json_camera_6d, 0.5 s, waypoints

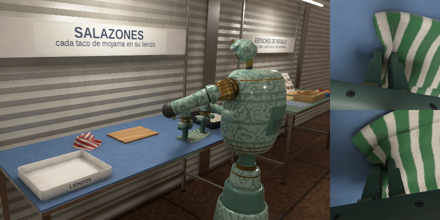R 278 158 2028, -7 98 20, -66 10 -75, 10. L 138 192 1875, 1 96 29, 66 -23 72, 11. Base. Camera 643, 2 -97 -24
{"right": {"position": [0.278, 0.158, 2.028], "rotation": [0.750, 0.179, -0.637, -0.658, 0.104, -0.746], "gripper": 0.010}, "left": {"position": [0.138, 0.192, 1.875], "rotation": [-0.751, -0.180, 0.635, 0.660, -0.225, 0.717], "gripper": 0.011}, "base": [0.000, 0.000, 0.000]}

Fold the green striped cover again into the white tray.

{"right": {"position": [0.273, 0.163, 2.024], "rotation": [0.749, 0.174, -0.639, -0.659, 0.099, -0.746], "gripper": 0.005}, "left": {"position": [0.142, 0.195, 1.881], "rotation": [-0.751, -0.172, 0.637, 0.660, -0.223, 0.718], "gripper": 0.006}, "base": [0.000, 0.000, 0.000]}
